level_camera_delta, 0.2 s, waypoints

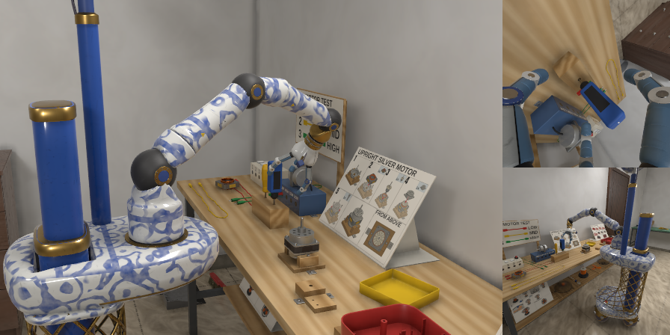R 122 465 1676, -48 82 33, -57 -57 59, 116, tips 0 -66 147, 57 33 147, -57 33 147. Base. Camera 656, 0 25 97, 100 0 0

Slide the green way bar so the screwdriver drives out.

R502540511500500499494t500504500i497498500m503498500
